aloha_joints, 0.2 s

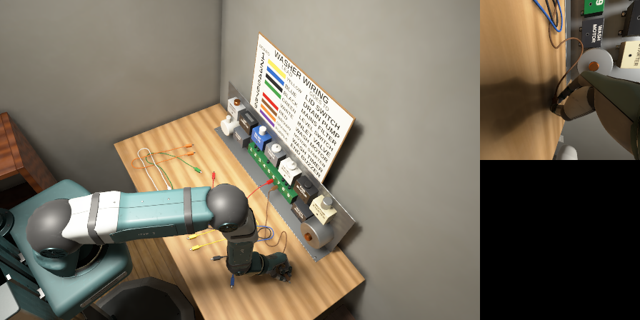R joints 35 79 99 -53 -54, 509 -339 15, 9 -66 -74, 100 9 4, 0, tips 19 41 123, 15 64 126, 7 45 63. Torso joints 860. Base. Camera 110 -425 1134, 44 40 -80, 73 -68 7
[0.615, 1.384, 1.724, -0.926, -0.949, 0.00, 0.019, 0.041, 0.123, 0.015, 0.064, 0.126, 0.007, 0.045, 0.063, 0.860, 0.000, 0.000, 0.000]

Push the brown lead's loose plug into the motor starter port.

[0.615, 1.389, 1.717, -0.922, -0.949, 0.10, 0.019, 0.029, 0.124, 0.015, 0.067, 0.125, 0.007, 0.043, 0.066, 0.859, 0.000, 0.000, 0.000]
